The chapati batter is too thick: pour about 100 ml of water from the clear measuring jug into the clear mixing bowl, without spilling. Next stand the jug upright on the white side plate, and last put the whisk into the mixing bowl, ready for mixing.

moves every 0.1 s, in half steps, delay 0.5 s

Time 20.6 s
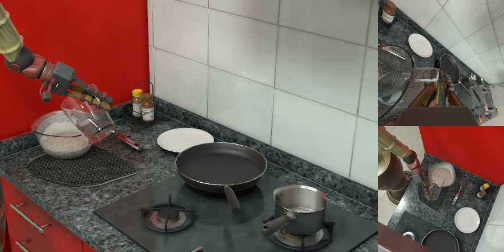C525 R436669662586550509548426453008e345547608

hold
R497494497503500501500
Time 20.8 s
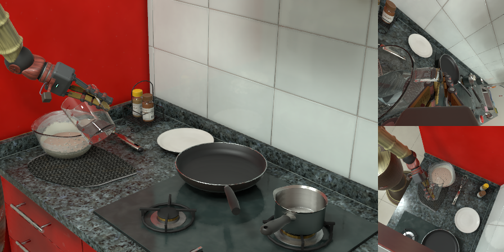C525 R436669662586550509548426453008e345547608

Re519484529
Re519484529
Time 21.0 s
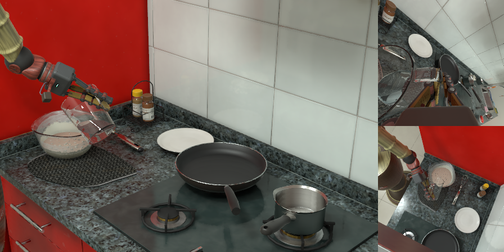C525 R436669662586550509548426453008e345547608

hold
hold
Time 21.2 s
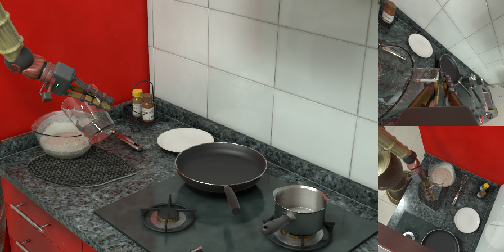C525 R436669662586551509548426453008e345547608

hold
hold
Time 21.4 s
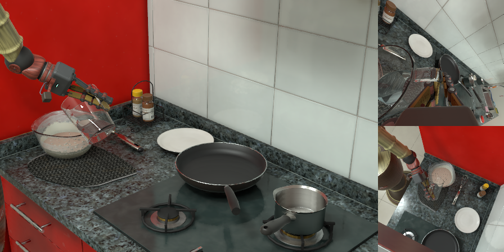C525 R436669662586550510548427452008e345546608

hold
hold
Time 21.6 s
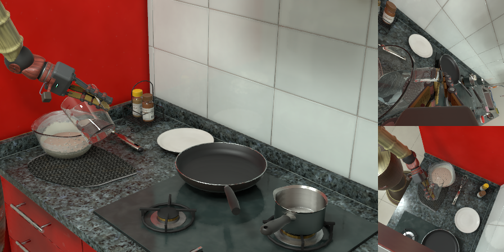C525 R436669662586551509548427453008e346545610

hold
hold
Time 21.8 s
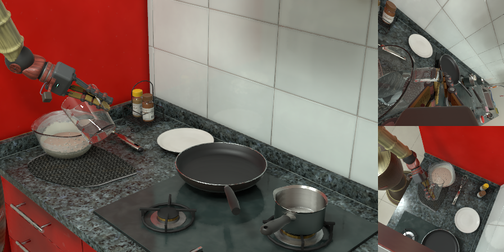C525 R436669662586551509548427453008e346545610

hold
hold
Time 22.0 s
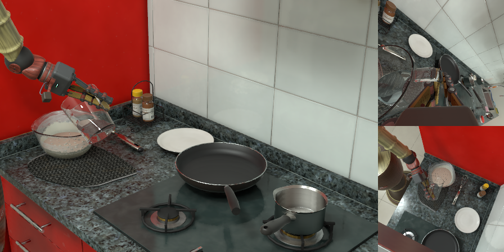C525 R436669662586550509548427452008e346545610

hold
R490484506491500489500
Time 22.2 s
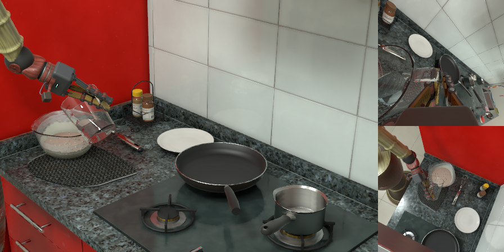C525 R436669662586551509548427452008e346545610

R482474514482502477500
R474474520480502474500
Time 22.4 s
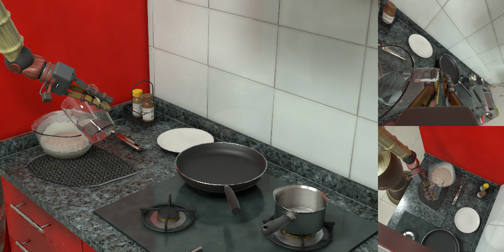C525 R436669662586551509548427452008e346545610

R474480520483502475500
R476482516486502478500
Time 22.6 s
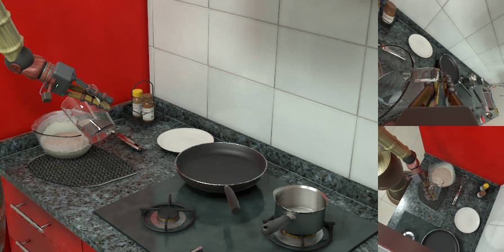C525 R436669662586550509548426453008e346545610

R480484510490500480500
R487488505493500488500
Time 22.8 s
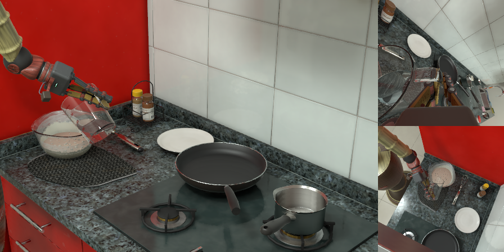C525 R434667663590544506542420458008e346546614

R494492500
R496492502499500498500
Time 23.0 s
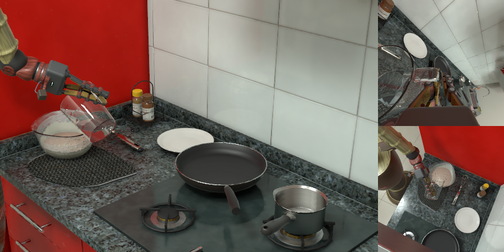C525 R432665666593536502534414463008e346548619

R496494500499500498500
hold
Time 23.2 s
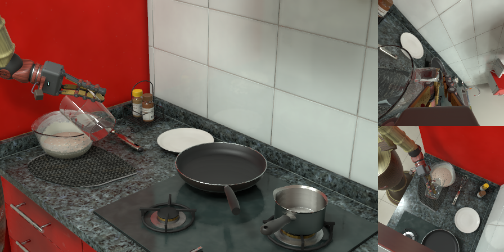C525 R430664668596529500527410467008e345551623

R494496500499500498500
R494494500499500498500
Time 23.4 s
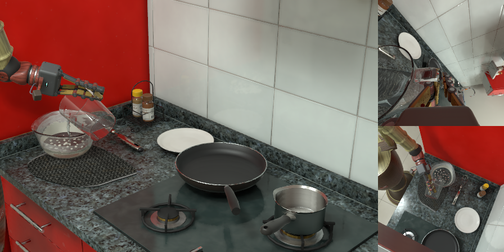C525 R429663668596527500525408469008e345551625

R494494500497500499500
R496492500499500498500
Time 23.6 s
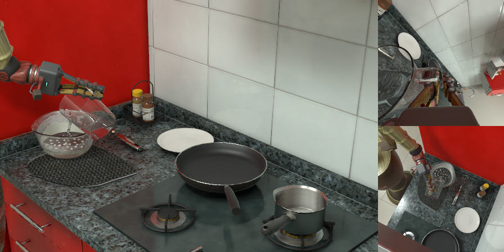C525 R429663668597526500524408469008e345552625

R496492500499500498500
R496494500498500496500
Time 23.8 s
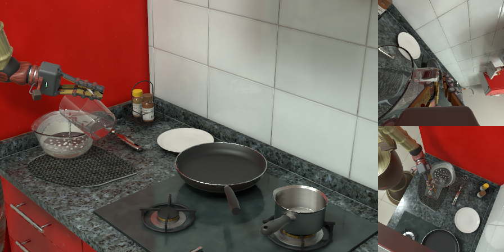C525 R429663668597525500524408469008e345552626

R494494500
R494496500497500499500
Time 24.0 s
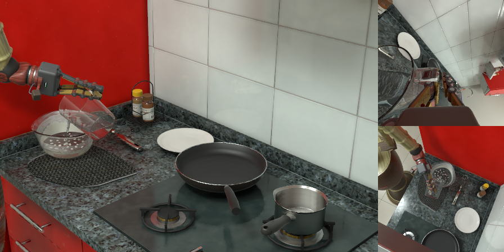C525 R429663669597525499523407471008e345552626

R496494500497500499500
R496494500
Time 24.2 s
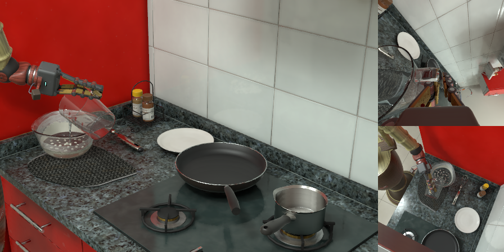C525 R428663669597524499523407471008e345552626

R496494500499498498500
R496494500498500496500
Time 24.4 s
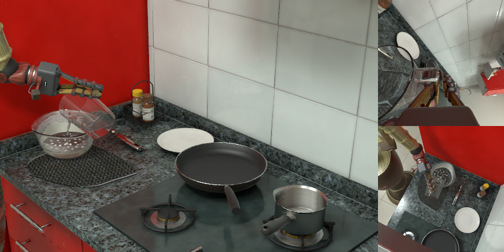C525 R428663669597523499521407471008e345553627

R496496500
R494496500499500498500
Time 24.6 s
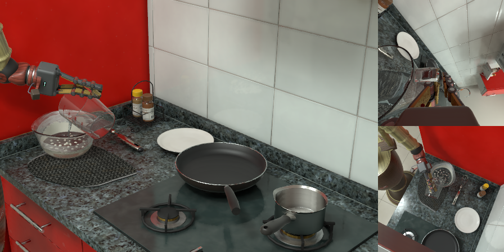C525 R428662670597522498521406473008e345553628

R494494500499498498500
R496492500497500499500
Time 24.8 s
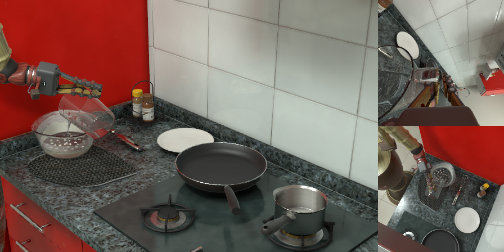C525 R428662670598521499520406473008e344553628

R497494499
R505500491507500506500
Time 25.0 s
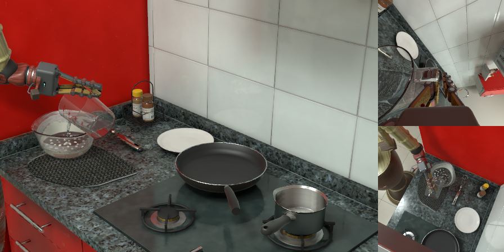C525 R428662670598520498519405474008e344554629

R514506481515500515500
R522510474520500522500
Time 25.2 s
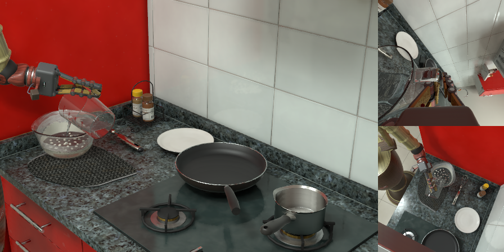C525 R427662670598520499519405474008e344554629

R523512471523500525500
R522512474523500525500
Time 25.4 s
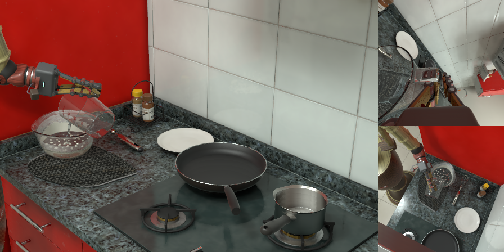C525 R427662670598520498519405475008e344554629

R519510479523500523500
R514512481520500522500
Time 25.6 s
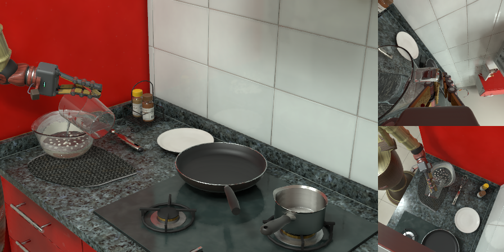C525 R429663669596526500525408469008e345552626

R511514485517500521500
R504508490512500512500
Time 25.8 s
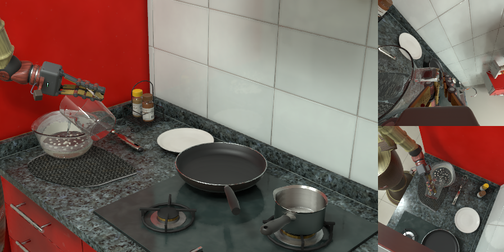C525 R431665666595533502531412463008e346549621

hold
hold
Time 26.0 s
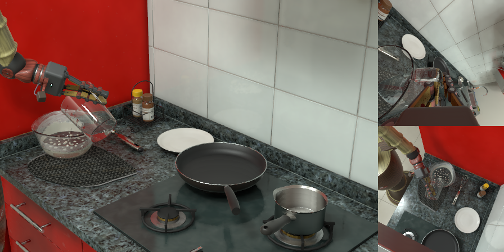C525 R434667664591540505538419456008e346547616

R497494499
R499494498501500502500
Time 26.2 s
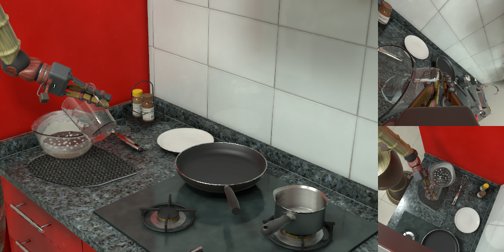C525 R436669662587548509545426450008e347546613

hold
hold
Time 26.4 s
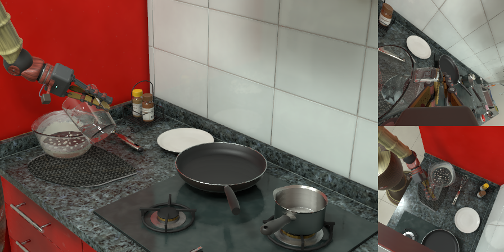C525 R436669662587548509545427449008e347546612

R497496497
hold
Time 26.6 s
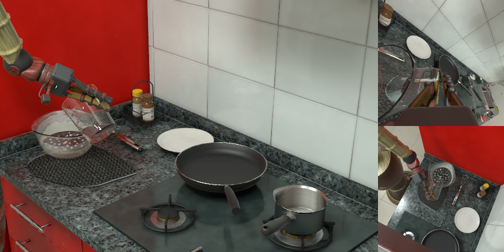C525 R436669662587548509545427449008e347545612

hold
hold
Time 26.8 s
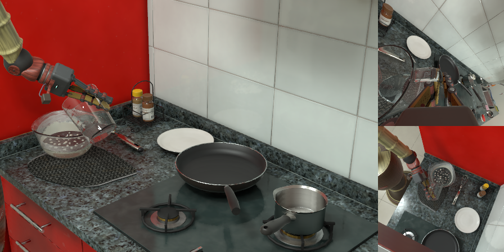C525 R436669662587548509546427449008e347545612

hold
hold
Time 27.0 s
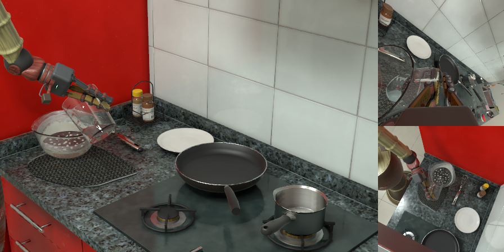C525 R436669662587548509546427449008e347545612

hold
hold
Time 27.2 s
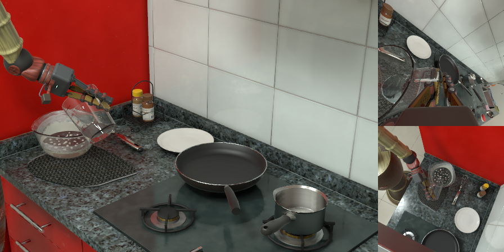C525 R436669662587548509546427449008e347545612

hold
hold
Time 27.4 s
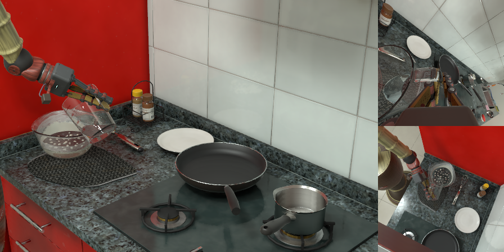C525 R436669662587548509546427449008e347545612

hold
hold
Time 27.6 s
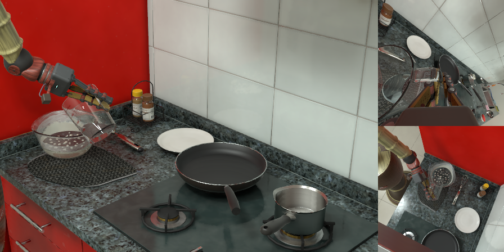C525 R436669662587548509546427449008e347545612

hold
hold
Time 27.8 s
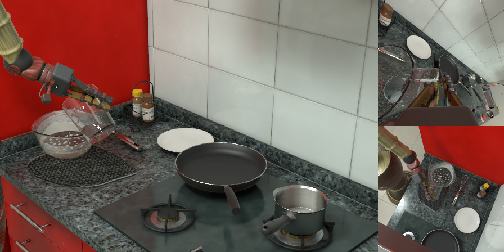C525 R436669662587548509546427449008e347545612

hold
hold
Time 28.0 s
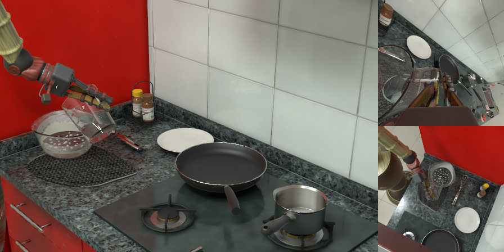C525 R436669662587548509546427449008e347545612

hold
Re544462575
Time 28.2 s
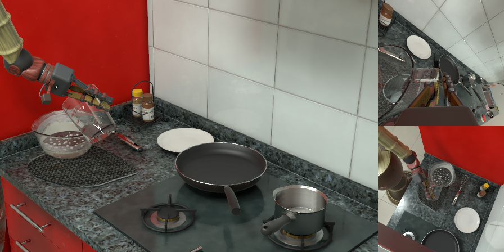C525 R436669662587548509546427449008e347545612

Re547462576
Re547462576
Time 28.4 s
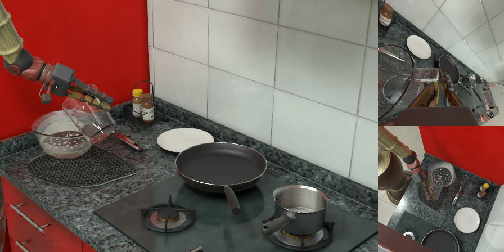C525 R436669662587548509546427449008e347545612

R499496498503500501500
R507498497507500506500
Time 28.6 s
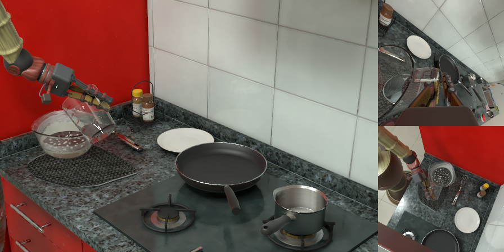C525 R436669662587548509546427449008e347545612

R521502498512500512500
R537510500517498519500
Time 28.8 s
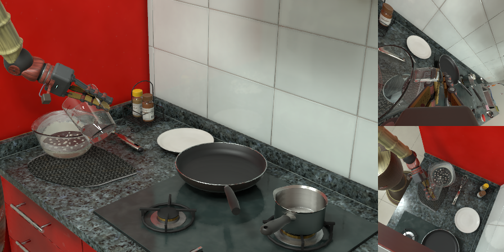C525 R436669662587548509546427449008e347545612

R547518504522498526500
R557524511524496527500
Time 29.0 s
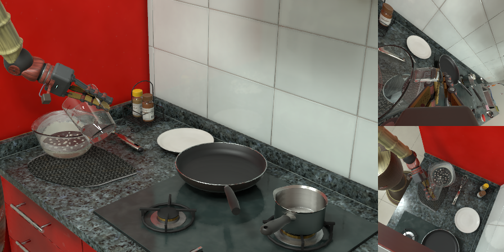C525 R436669662587548509546427449008e347545612

R566528518525496529500
R571534525525494529500
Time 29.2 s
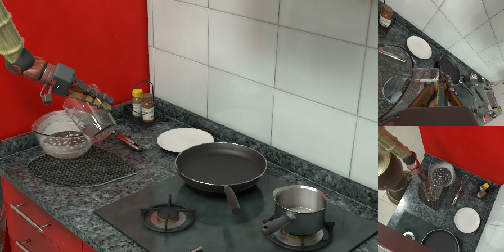C525 R438670662585551511548431446008e348545610

R576534531524492527500
R580536536523492525500
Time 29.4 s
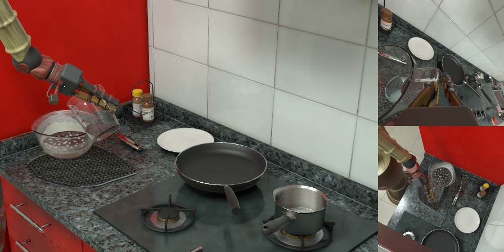C525 R443672663581557516554439442008e350545608

R581534538522492526500
R578532537518492523500
